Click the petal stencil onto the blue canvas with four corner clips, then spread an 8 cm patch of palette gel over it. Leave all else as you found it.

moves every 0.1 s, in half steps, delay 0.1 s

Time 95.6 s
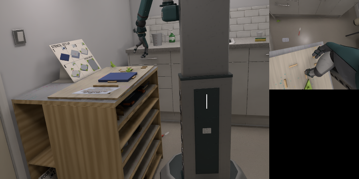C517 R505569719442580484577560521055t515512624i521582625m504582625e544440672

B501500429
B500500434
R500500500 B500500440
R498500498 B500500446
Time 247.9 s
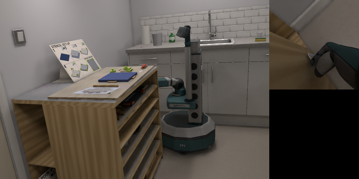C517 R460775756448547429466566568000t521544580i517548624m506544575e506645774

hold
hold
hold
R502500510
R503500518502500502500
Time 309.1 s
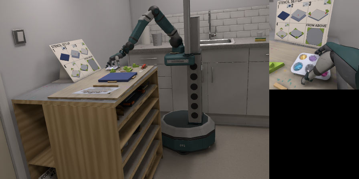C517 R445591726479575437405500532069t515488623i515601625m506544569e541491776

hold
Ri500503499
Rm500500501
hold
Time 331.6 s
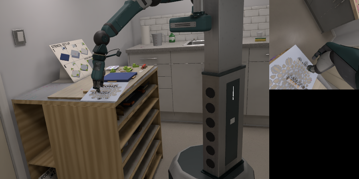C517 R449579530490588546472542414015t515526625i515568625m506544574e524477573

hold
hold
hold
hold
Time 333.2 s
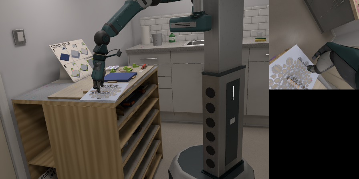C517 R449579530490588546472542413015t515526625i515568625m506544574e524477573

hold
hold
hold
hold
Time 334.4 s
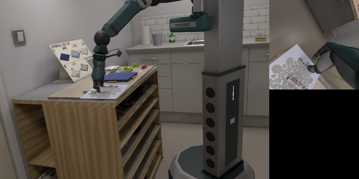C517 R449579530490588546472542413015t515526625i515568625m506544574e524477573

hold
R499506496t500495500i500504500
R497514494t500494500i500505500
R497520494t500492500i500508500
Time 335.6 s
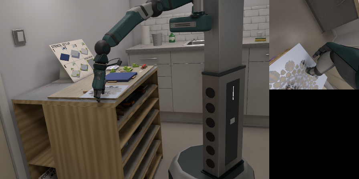C517 R449590529490588546472542413028t515517625i515577626m506544574e525490573

hold
R502498510
R505498517t500506500i500495500
R505498515
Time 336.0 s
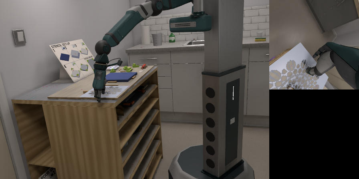C517 R449590530490588546472542413028t515517625i515577626m506544574e525489573

Rt500506500i500495500
Rt500505500i500494500
Rt500505500i500494500
Rt500505500i500494500
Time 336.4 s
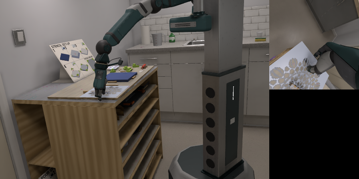C517 R450590532490588546472542414017t515524625i515570626m506544574e524486573

Rt500505500i500494500
Rt500505500i500494500
Rt500506500i500499500
Rt501507499i500500499
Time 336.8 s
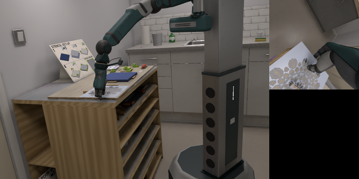C517 R450590532490588546472542414012t515527625i515565626m506544574e524486573

R500500500t501508499
Rt501508499
hold
Rt501508499i500499500
Rt501509499
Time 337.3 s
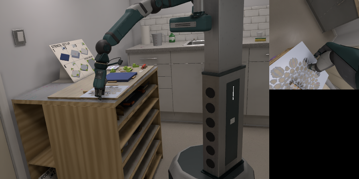C517 R449590532490588546472542414010t515531625i515568626m506544574e524486573

hold
Rt501509499
Rt501510498
Rt501511498
Rt501509497i500492498
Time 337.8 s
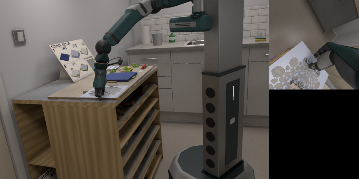C517 R449590532490588546473542414008t514534626i515571626m506544574e524486573

Rt502512496i501488497m500500497
Rt503515495i502485496
Rm500500497
Rm500500497
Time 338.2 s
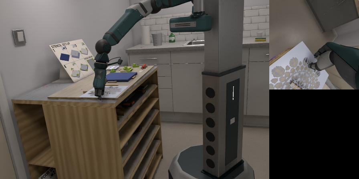C517 R449590532490588546473542414006t514535625i515569625m506544572e524486573

Rm500500497
hold
Rm500500497
hold
Rt503514496m500500497
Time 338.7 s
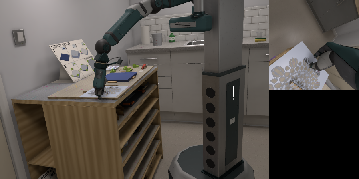C517 R449590532490588547473543414005t513536625i516568625m506544568e524486573

R503502495
R504486497m500500497
R504466499
R507452503
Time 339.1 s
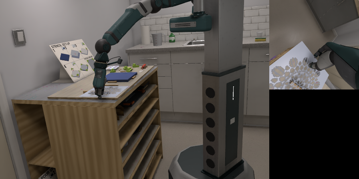C517 R449588532490588547473543414003t513537625i516567625m506544565e524484573

R507444507m500501499
R506440509t502507497
R504444511500500500500m500501499
R503464507i500495499
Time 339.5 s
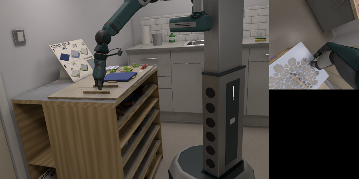C517 R450576534489588546472542414000t515544623i516561624m506545563e524468574

Rt500504499
Rt499500500i500499500
Rt500497501i500502501m500500501
Rt500498501i500501501m500500503
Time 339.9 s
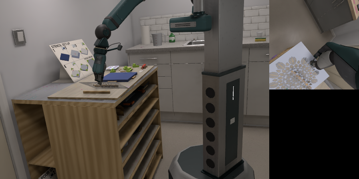C517 R450573535489588546472542414000t515545623i516560624m506545562e524466574

Rm500499503
R503494504t501501500m500499503
R508466521t501503499i500498499
R511432539500500502500t500501501i499498501m500500509
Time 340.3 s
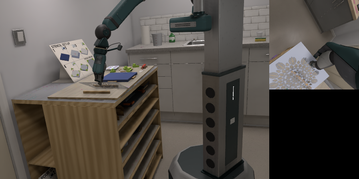C517 R451573535489588546472542414000t515543623i516562625m506544565e524465575

R515414548502498502500
R518412550i500498501
R515414548i501494500
R513414546502500500500i501493500
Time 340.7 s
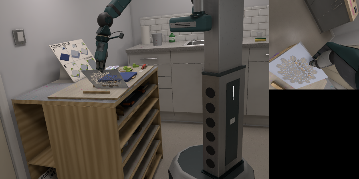C517 R454557544488587547473543414000t515544624i515560626m507544574e528447580

R508440533i501494500
hold
Rt501506498i501493497m500500499
R498502498500500500500t501509497i501490496m500500497
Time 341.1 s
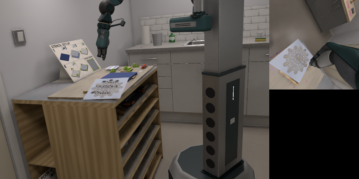C517 R456545550487587548473543414000t515543625i516555626m506544574e531436584

R500498500t501505498i501495498
Rm500500497
Rt501504499i501496499m500500497
Rm500500497
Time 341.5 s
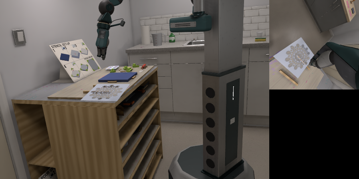C517 R455545550487587548473543414000t515543624i517554626m507544571e531436584

hold
Rt501504498
R500500502500506498500t501503498i501496498
R498506511493536493500t500500499i500498499m500500501
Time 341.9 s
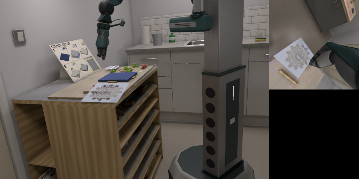C517 R455545550487587548473543414000t515543625i517554626m507544568e531436584

R496514521487568486500t500495500i499503500m500500504
R495516527485584485500t500488500i498509500m500500505
R495516529485586485500t500491500i499507500m500500505
R497518529485588487500t500489500i499509500m500500502
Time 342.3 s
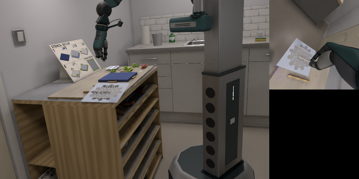C517 R456547553513590541444541428000t515538624i516557626m507544572e529439586

R499518529485588487500t500494500m500500501
R500520531487588486500t500494500i499506500
R500522533487588486500i500505500
R502526532488590488500t500497500
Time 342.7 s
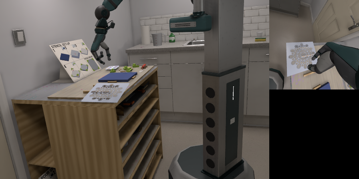C517 R457551558541590513414543471011t515528624i515565625m507544574e526441590

R504528532490590488500
R506530533490590488500
R508530533492588489500
R510532531492588489500
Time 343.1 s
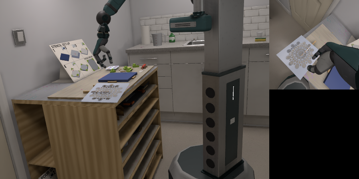C517 R457557563545586476417550524015t515526624i515569625m507544574e524442594

R510534531494590489500
R510538531494590491500
R512540528496590491500
R515542526496590491500
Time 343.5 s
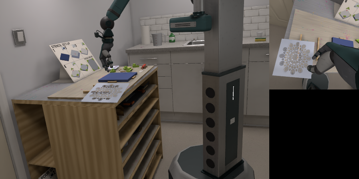C517 R459565569522581445457559569016t515526624i515569625m507544574e522444597

R515542526498590490500
R515542526498588490500
R512540522500584492500
R509526513501554496500
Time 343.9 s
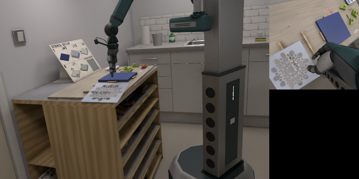C517 R461573574493579439505561579016t515525624i515569625m507544574e521446597

hold
R500500502
R500500502500500500500
hold
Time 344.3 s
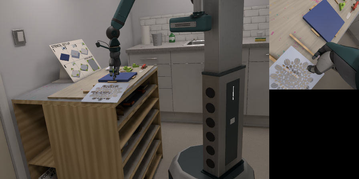C517 R461576576481580443525560576016t515526624i515569625m507544574e520448597

hold
R499518496
R499536492
R496542489
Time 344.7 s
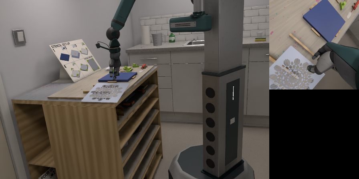C517 R461579575481580443525560576016t515526624i515569625m507544574e520449597

R495536487
R494520481
R494506477t501504500i500496500
R495500483
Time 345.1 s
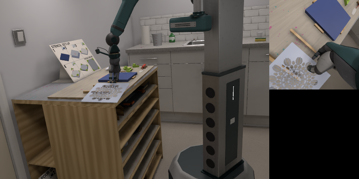C517 R460585572481580443525560576016t515526624i515569625m507544574e518456594

Ri500496500
Rt500503500i500496500
Rt500503500i500496500
Ri500495500
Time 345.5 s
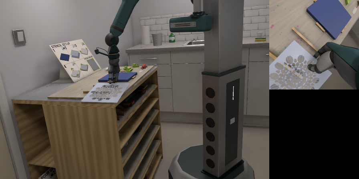C517 R459585570481580443525560576009t515530624i515564626m507544574e518457593

Rt500503500i501495500
Rt500503500i501495500
Rt500503500i501495500
Rt499498500i500495500
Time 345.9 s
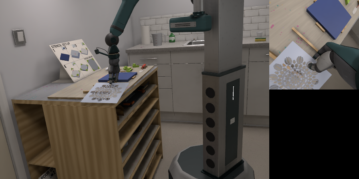C517 R459585570481580443525560576002t516533624i516558626m507544574e518457593

Ri500495500
Rt500501500i500497499
Rt501506499i501494498m500500499
Rt500504500i500497499m499500500
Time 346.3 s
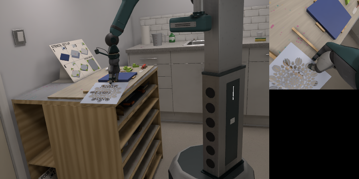C517 R459585570481580443525560576000t515533624i516553625m507544574e518457593

Rt500499500i500500501
Rt500502499i501497499
Rt500506498i501493497m500500497
Rt501510497i502491496
Ri501493497m501500497
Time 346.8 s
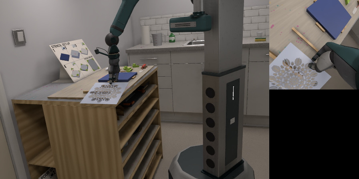C517 R459585570481580443525560576000t515535624i517550625m506544573e518457593

Rm501500497
Rm500500497
Rm500500497
Rm500500497
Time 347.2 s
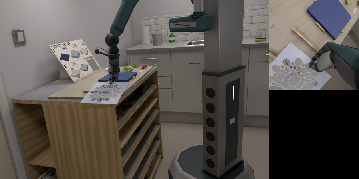C517 R459585570481580443525560576000t515536623i517550624m507544569e518457593

hold
Rm500500497
R500498502
R501492506m500500497
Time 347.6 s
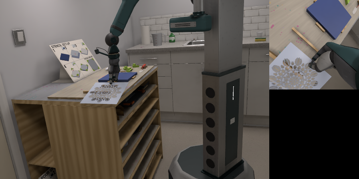C517 R459585570481580443525560576000t515536623i517550624m506544566e518457593

R502482512
R505476517
R506474519
R503470518
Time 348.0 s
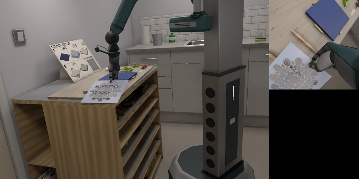C517 R460582572481580443525560576000t515536623i517550624m506544563e519453595

R503464518
R504460520
R504458522
R502458522
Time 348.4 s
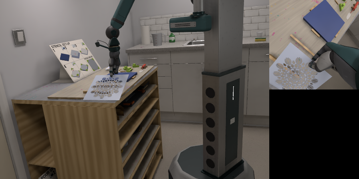C517 R460575576481580443524561576000t515537623i517549624m506544563e521447597

R502456520
R501454518
R499450518
R499448518
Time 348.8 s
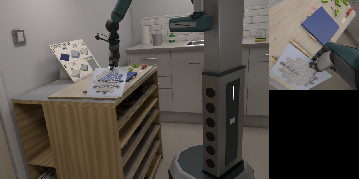C517 R461565580481580443524561576000t515537623i517549624m506544563e524439600

R500444520
R498442521
R496440523
R493438528
